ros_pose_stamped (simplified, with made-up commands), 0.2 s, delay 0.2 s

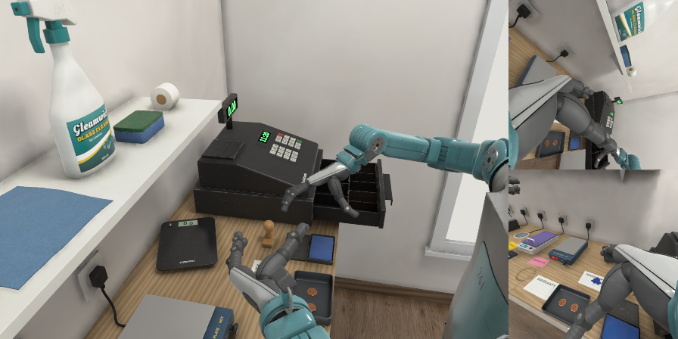R 420 -241 200, -3 59 -80, 100 4 0, 96, tips 15 -36 106, 21 130 107, 4 130 108. L 478 47 365, -8 -98 17, -89 14 43, 96, tips 15 12 123, 21 -106 124, 4 -106 125. Camera 374 503 747, 23 -84 -49, -97 -24 -4
right_pose: {position: {x: 0.4197, y: -0.2408, z: 0.2005}, orientation: {x: -0.658, y: -0.685, z: -0.215, w: 0.227}}
right_gripper: {position: 0.0960}
right_thumb: {thumb_x: 0.0149, thumb_y: -0.0362, thumb_z: 0.1062}
right_index: {index_x: 0.0211, index_y: 0.1300, index_z: 0.1073}
right_middle: {middle_x: 0.0039, middle_y: 0.1301, middle_z: 0.1080}
left_pose: {position: {x: 0.4776, y: 0.0469, z: 0.3647}, orientation: {x: 0.531, y: -0.362, z: 0.381, w: 0.664}}
left_gripper: {position: 0.0960}
left_thumb: {thumb_x: 0.0152, thumb_y: 0.0119, thumb_z: 0.1231}
left_index: {index_x: 0.0212, index_y: -0.1056, index_z: 0.1243}
left_middle: {middle_x: 0.0041, middle_y: -0.1061, middle_z: 0.1253}

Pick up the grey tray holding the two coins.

right_pose: {position: {x: 0.4198, y: -0.2409, z: 0.1614}, orientation: {x: -0.658, y: -0.685, z: -0.213, w: 0.227}}
right_thumb: {thumb_x: 0.0148, thumb_y: -0.0364, thumb_z: 0.1060}
right_index: {index_x: 0.0211, index_y: 0.1297, index_z: 0.1079}
right_middle: {middle_x: 0.0039, middle_y: 0.1301, middle_z: 0.1079}
left_pose: {position: {x: 0.4778, y: 0.0470, z: 0.3255}, orientation: {x: 0.531, y: -0.362, z: 0.381, w: 0.664}}
